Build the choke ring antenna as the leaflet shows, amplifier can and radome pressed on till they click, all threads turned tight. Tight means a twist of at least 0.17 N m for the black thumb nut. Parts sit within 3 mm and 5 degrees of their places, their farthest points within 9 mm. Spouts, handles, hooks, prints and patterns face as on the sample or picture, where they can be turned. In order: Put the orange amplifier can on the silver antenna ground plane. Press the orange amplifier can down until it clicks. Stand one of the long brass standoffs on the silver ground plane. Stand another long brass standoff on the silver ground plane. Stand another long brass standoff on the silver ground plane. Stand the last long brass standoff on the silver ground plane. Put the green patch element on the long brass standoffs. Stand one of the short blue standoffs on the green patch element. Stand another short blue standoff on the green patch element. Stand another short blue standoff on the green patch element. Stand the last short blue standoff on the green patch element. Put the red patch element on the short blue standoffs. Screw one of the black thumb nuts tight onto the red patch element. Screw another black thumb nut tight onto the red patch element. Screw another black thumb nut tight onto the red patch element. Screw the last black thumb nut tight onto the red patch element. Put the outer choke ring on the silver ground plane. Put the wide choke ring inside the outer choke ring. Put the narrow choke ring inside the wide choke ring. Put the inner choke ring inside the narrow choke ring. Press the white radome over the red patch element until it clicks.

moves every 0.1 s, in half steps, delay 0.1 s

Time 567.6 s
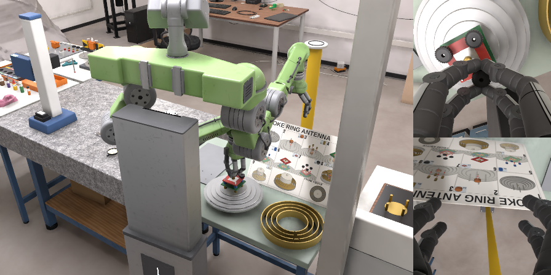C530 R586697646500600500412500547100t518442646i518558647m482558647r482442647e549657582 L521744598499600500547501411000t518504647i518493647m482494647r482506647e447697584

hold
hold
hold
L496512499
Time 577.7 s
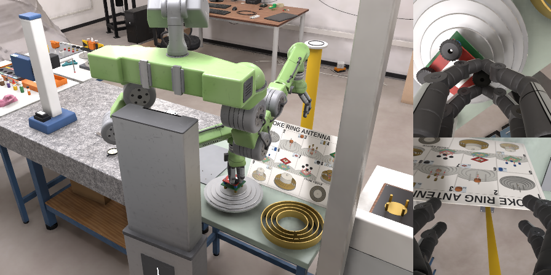C530 R586697646500600500412500547100t518442646i518558647m482558647r482442647e549656582 L522752596500600500505500400000t519504646i518494646m482495646r482505647e446700584

Re502500500 L497498497500624500500t500477486i500533478m500533478r500466477e504524501
L497500497500624500500
L498500500500622500500
L496500499500622500500t499479487
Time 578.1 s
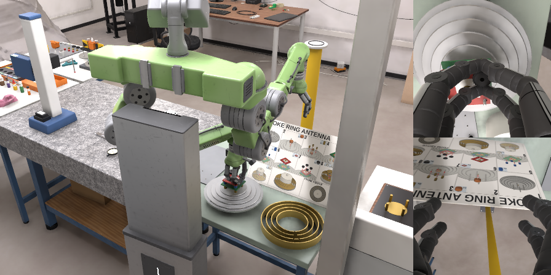C530 R586697646500600500412500547100t518442646i518558647m482558647r482442647e548656582 L522752596500600500427500432000t519502645i518495646m482497645r482504646e447704584

L496498499500624500500
Re501500502 L497500497500624500500e508524502
L498500500500624500500
L498500500500622500500
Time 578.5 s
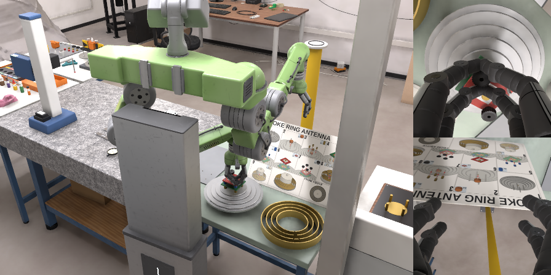C530 R586697646500600500412500547100t518442646i518558647m482558647r482442647e548656582 L522751596500600500400500501000t519502645i518494646m482497645r482504646e448708584

L499500498500622500500i500534477
L499500498500622500500e506506501
L498498500500624500500
L496498499500624500500m500530479e504500501
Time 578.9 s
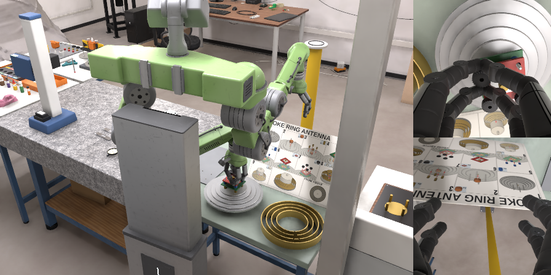C530 R586697646500600500412500547100t518442646i518558647m482558647r482442647e548656582 L522752596500600500445500583000t519503645i518493646m482498645r482505647e449711584

L497500497500624500500
L497500497502624500500
L496498499500624500500r500465476
L496498499500624500500
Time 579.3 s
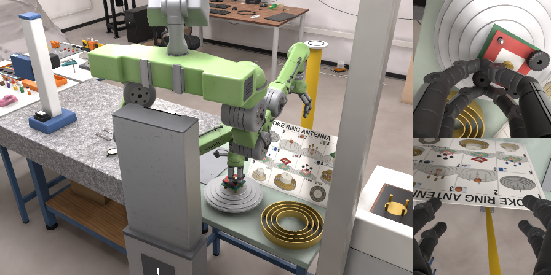C530 R586697646500600500412500547100t518442646i518558647m482558647r482442647e548656582 L522752596500600500517500598000t519503645i518493646m482497645r482506647e449712584

L498500500500624500500
L496500499500624500500
L496498499500624500500
L496498499500622498500
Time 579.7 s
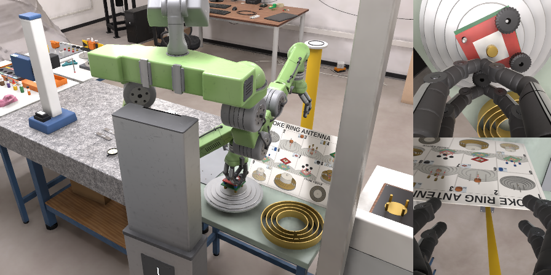C530 R586697646500600500412500547100t518442646i518558647m482558647r482442647e548656582 L522752596500600500592501540000t519503645i518493646m482497645r482506647e450715585

L498498500500622498500
L498498500500624500500
L498498500500616500500
L496500499500574500500
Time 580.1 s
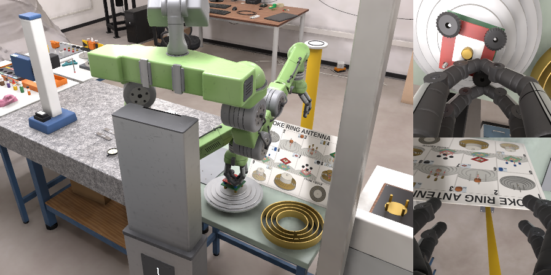C530 R586697646500600500412500547100t518442646i518558647m482558647r482442647e548656582 L522752596500600500590500456000t519503645i518493646m482497645r482506647e451717585

L498500500500530500500
L498498500500506500500t499481488i500531480m500528482r500467479
Lt499485492i500525486m500522487r500473484
hold
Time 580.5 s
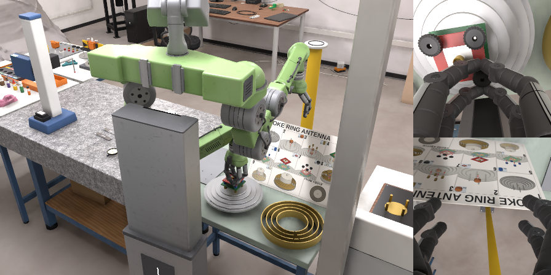C530 R586697646500600500412500547100t518442646i518558647m482558647r482442647e548656582 L522752596500600500570500429000t519503645i518493646m482497645r482506647e451717585

Lr500473484
L498500500500498500500t499490494i500518490m500515491r500481489
L498500500500488500500t499501499i500504497m500501498r500495496
L496498499500448500500t500509501i500495500m500491501r500505499
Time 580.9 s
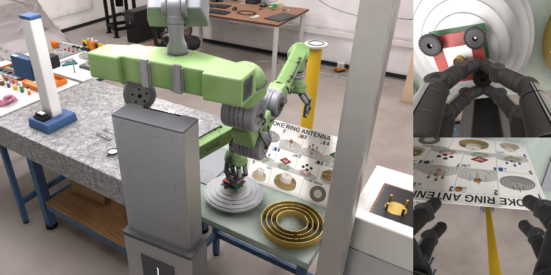C530 R586697646500600500412500547100t518442646i518558647m482558647r482442647e548656582 L522752596500600500570500429000t519503646i518493647m482497645r482507647e451717585

L497498497500406500500t500509501i500494500m500490501r500506499
L499500498500380500500r500505500
L498500500502376500500m500496501
L498498500502376500500i500498500
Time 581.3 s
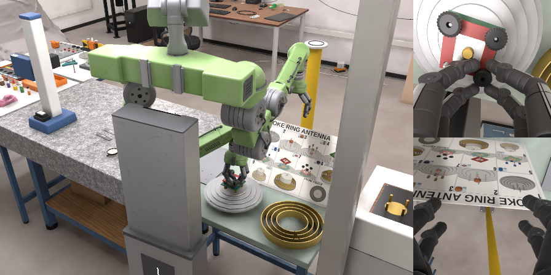C530 R586697646500600500412500547100t518442646i518558647m482558647r482442647e548656582 L522752596500600499597500477008t519512647i518489646m482488646r482512646e450714585

L499498498500376498500
L499498498500376498500
L496500499500376500500
L496500499500376500500
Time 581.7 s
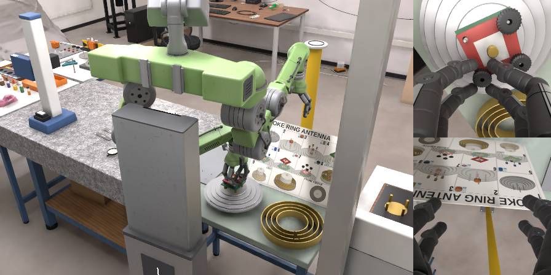C530 R586697646500600500412500547100t518442646i518558647m482558647r482442647e548656582 L522752596500600500580500560010t519513647i518487646m482487647r482513646e448710584

L496500501500374500500
L498498500500376500500
L498498500500376500500
L498500500500376500500
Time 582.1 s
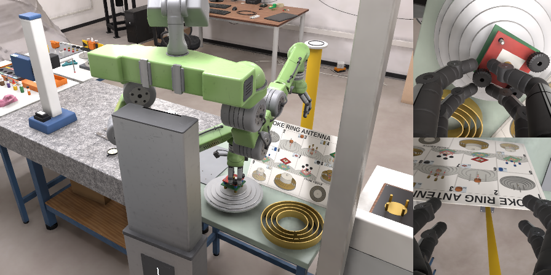C530 R586697646500600500412500547100t518442646i518558647m482558647r482442647e548656582 L522752596500600500504500600010t519513647i518487646m482487647r482513646e447705584

L499500498500376500500
L499498498500376500500
L499498498500376500500
L496500499500374500500
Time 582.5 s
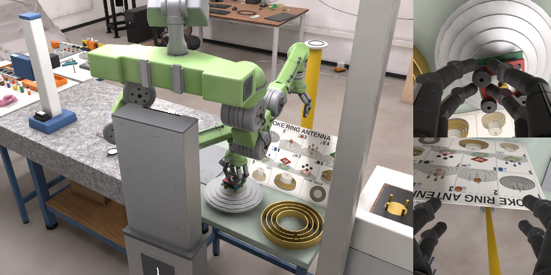C530 R586697646500600500412500547100t518442646i518558647m482558647r482442647e548656582 L522752596500600500426500567010t519513647i518487646m482487647r482513646e447701584

L496500499500374498500
L498498500500376498500e498488500
L498498500500376500500e502500500
L498498500500376500500e504502501
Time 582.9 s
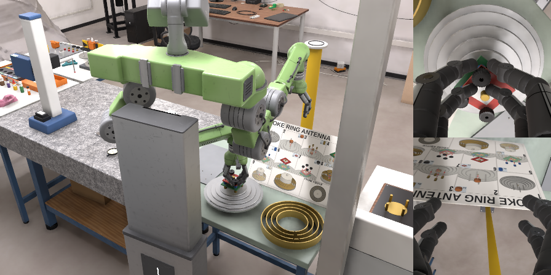C530 R586697646500600500412500547100t518442646i518558647m482558647r482442647e548656582 L522752596500600500400500496010t519513647i518487646m482487647r482512646e446697584

L498500500500376500500e502500500
L499498498500374500500e502500500
L496502499500374500500e502504500
L496500499500376500500e502500500
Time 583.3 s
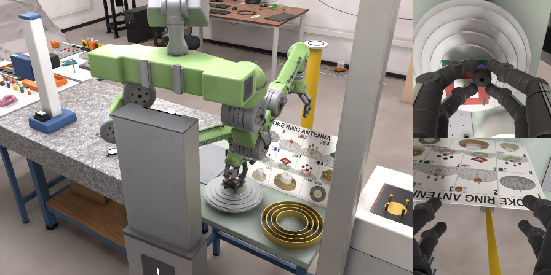C530 R586697646500600500412500547100t518442646i518558647m482558647r482442647e548656582 L522751596500600500448500415010t519513647i518487646m482488647r482513646e446697584

L498500500500376500500e502502500
L498498500500374500500
L499500498500382500500e500490500
L499498498502424500500
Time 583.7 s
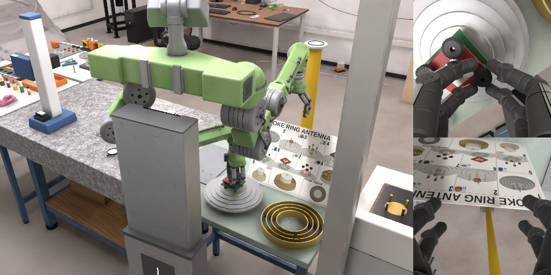C530 R586697646500600500412500547100t518442646i518558647m482558647r482442647e548656582 L522752596500600500522500402010t519513647i518487646m482487647r482513646e446697584

L499498498502470500500
hold
hold
Lt500497500i500502500m500503500r500498500
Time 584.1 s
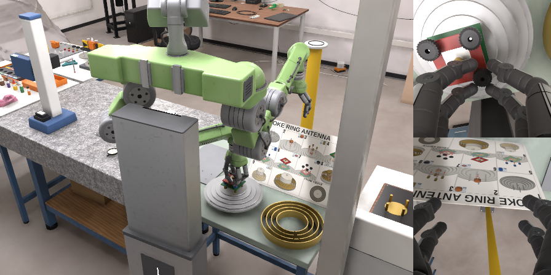C530 R586697646500600500412500547100t518442646i518558647m482558647r482442647e548656582 L522752596500600500562500422010t519513647i518487646m482487647r482513646e446695584

Lt500495500i500505500m500505500r500496500
Lm500505500
Lt500495500i500505500m500506500r500495500
L498500500500502500500t500495500i500505500m500505500r500495500
L498500500500504500500i500505500r500495500
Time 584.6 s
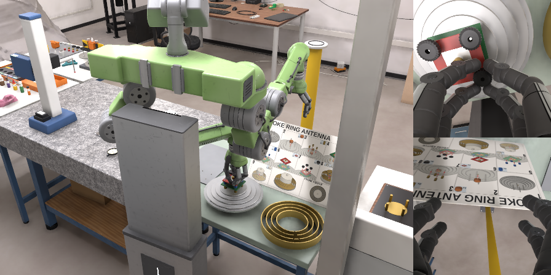C530 R586697646500600500412500547100t518442646i518558647m482558647r482442647e548656582 L522752596500600500562500422002t519508647i518491646m482491647r482509646e446695584

L498500500500510500500t500493497i500510496m500511495r500490496
L496500499500522500500t500487494i500518491m500519490r500482491
L496500499500560500500t500484492i500522488m500523488r500478488
L499500498500598500500t500483491i500525486m500525486r500475486
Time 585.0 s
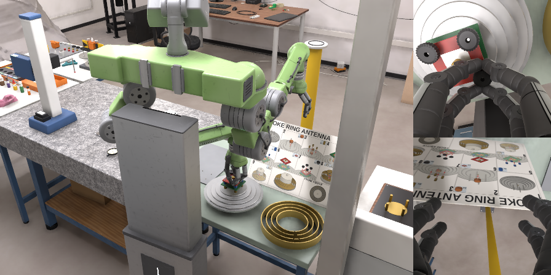C530 R586697646500600500412500547100t518442646i518558647m482558647r482442647e548656582 L522752596499600500558500419000t519505647i518493647m482495647r482507647e446695584

Re501498502 L499498498498618500500t499482490i500527484m500527484r500473484e504526501
L497498497500622500500t499482489i500528483m500529482r500471482
L499498498500624500500t499479487i500531480m500532479r500468479
L497498497500624500500i500532478m500533477r500467477
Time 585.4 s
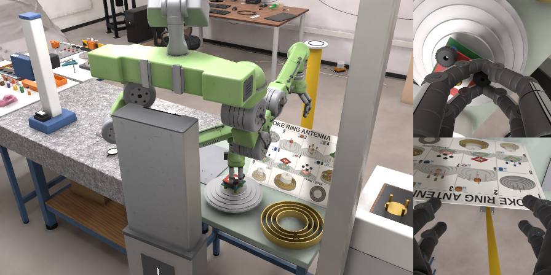C530 R586697646500600500412500547100t518442646i518558647m482558647r482442647e548656582 L522752596500600500484500401000t519503646i518495646m482496646r482506646e446700584

L496498499498624500500i500532478m500532478r500467478
L496500499500624500500
Re502500500 L498500500500624500500t500478486i500534477m500533477r500466478e506526501
L498498500500624500500
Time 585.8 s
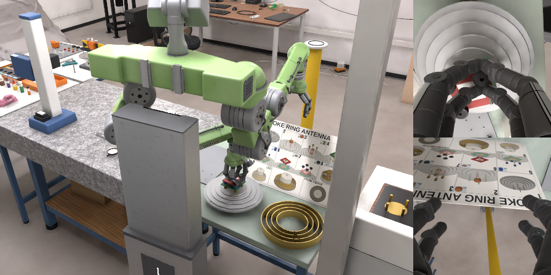C530 R586697646500600500412500547100t518442646i518558647m482558647r482442647e548656582 L522752596500600500420500440000t519503646i518494647m482496646r482506646e447703584

L498498500500622500500
L496498499500624500500
L496500499500624500500r500466477
Re501500502 L498500500500624500500e508522502
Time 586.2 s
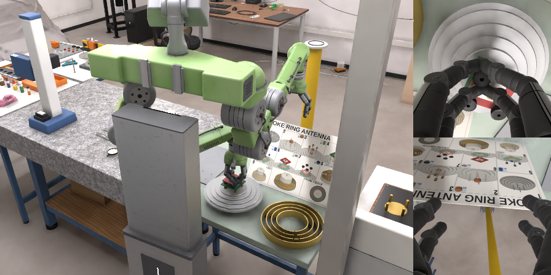C530 R586697646500600500412500547100t518442646i518558647m482558647r482442647e548656582 L522752596500600500406500533000t519503646i518494647m482496646r482506646e448707584

L499500498500622500500
L499498498500624500500
L496498499500624500500e504504501
L496498499500622500500e502498500
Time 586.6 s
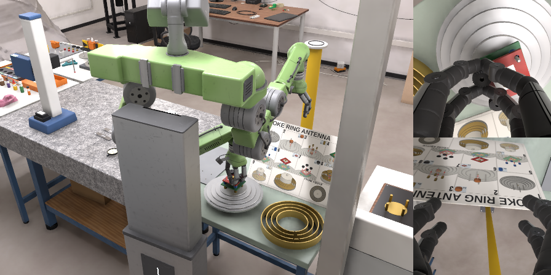C530 R586697646500600500412500547100t518442646i518558647m482558647r482442647e548656582 L522752596500600500465500594000t519503646i518494647m482496646r482506646e449711584

L496500499500622500500e502496500
L496500499502622500500e502500500
L496498499500624498500e502500500
L496498499500624498500e502500500
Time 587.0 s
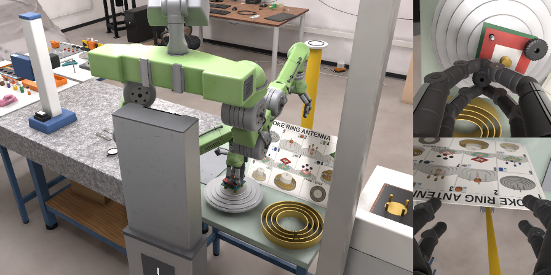C530 R586697646500600500412500547100t518442646i518558647m482558647r482442647e548656582 L522752596500600500548500588000t519503646i518494647m482496646r482506646e449711584

L496498499500624500500
L496498499502624500500
L498500500500624500500
L498498500500624500500
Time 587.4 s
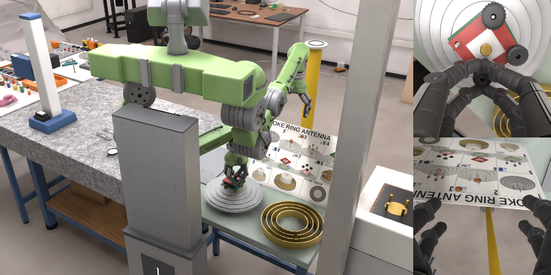C530 R586697646500600500412500547100t518442646i518558647m482558647r482442647e548656582 L522752596500600500595500530000t519503646i518494647m482496646r482506646e449712584

L496498499500622500500
L496498499500614498500
L498498500500576500500
L498500500500532500500
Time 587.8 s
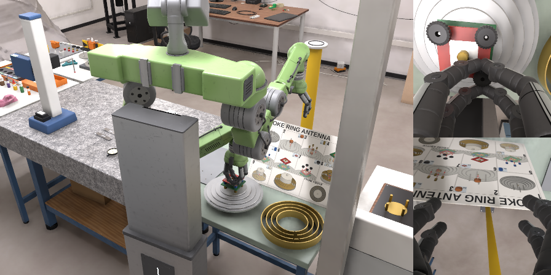C530 R586697646500600500412500547100t518442646i518558647m482558647r482442647e548656582 L522752596500600500585500447000t519503646i518494647m482496646r482506646e450715585

Lt499480488i500531480m500530480r500469481
Lt499483490i500527484m500526484r500474484
Lt499484491i500526485m500524485r500475486
L499498498500498500500t499490494i500519490m500517490r500482490
